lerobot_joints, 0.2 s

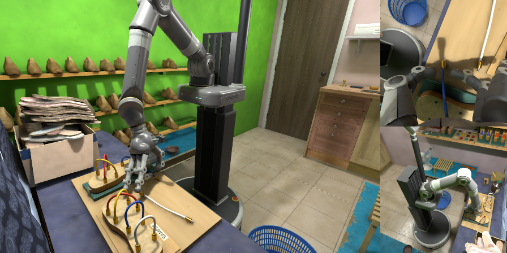R joints -6 48 4 115 31 31 -54, 490 167 42, -11 31 -94, 95 32 -1, 29, tips 0 -28 158, 30 124 157, 0 25 160, -30 125 157. Torso joints 798. Base. Camera 861 732 498, -66 -66 -36, -71 70 3
{"j1.pos": -6.5, "j2.pos": 47.6, "j3.pos": 3.9, "j4.pos": 115.0, "j5.pos": 31.0, "j6.pos": 30.6, "j7.pos": -53.8, "grip.pos": 19, "thumb_x.pos": 0.0, "thumb_y.pos": -27.7, "thumb_z.pos": 157.8, "index_x.pos": 30.3, "index_y.pos": 124.3, "index_z.pos": 157.4, "middle_x.pos": 0.0, "middle_y.pos": 25.0, "middle_z.pos": 160.2, "ring_x.pos": -30.3, "ring_y.pos": 124.8, "ring_z.pos": 156.8, "t1.pos": 798.1, "forward.pos": 0.0, "left.pos": 0.0, "turn_left.pos": 0.0}

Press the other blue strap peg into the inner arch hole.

{"j1.pos": -5.6, "j2.pos": 48.9, "j3.pos": 4.5, "j4.pos": 114.6, "j5.pos": 31.8, "j6.pos": 29.3, "j7.pos": -54.5, "grip.pos": 15, "thumb_x.pos": 0.0, "thumb_y.pos": -26.6, "thumb_z.pos": 157.8, "index_x.pos": 30.3, "index_y.pos": 124.4, "index_z.pos": 157.4, "middle_x.pos": 0.0, "middle_y.pos": 20.0, "middle_z.pos": 160.2, "ring_x.pos": -30.3, "ring_y.pos": 125.0, "ring_z.pos": 156.6, "t1.pos": 798.1, "forward.pos": 0.1, "left.pos": 0.0, "turn_left.pos": 0.0}
